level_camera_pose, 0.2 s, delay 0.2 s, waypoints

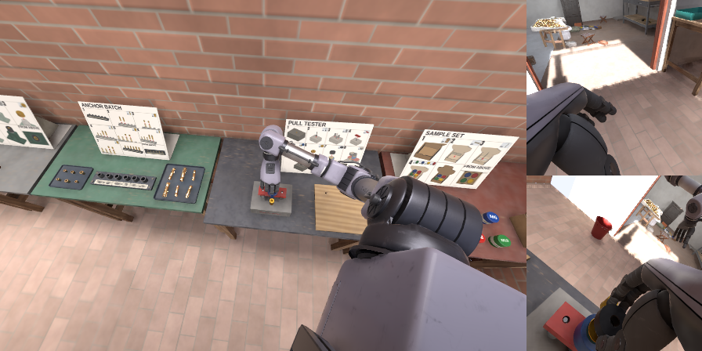R 46 752 338, 0 100 0, -2 0 -100, 36, tips 15 23 124, 23 73 126, 5 74 126, -13 67 122, -32 67 110. L -229 767 -307, -49 86 15, 18 -7 98, 96, tips 15 12 123, 26 -105 124, 5 -106 125, -16 -106 122, -40 -102 103. Base. Head -59 63. Camera 1748, 0 89 45, 100 0 0
R511688335500600500498500400036t500500500i500500500m500500500r500500500l500500500 L443692173451586515518493598096t500500500i500500500m500500500r500500500l500500500 B500500500 E500500

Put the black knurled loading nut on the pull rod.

R511690334500600501498501400021t506539484i498475493m500485495 E504500
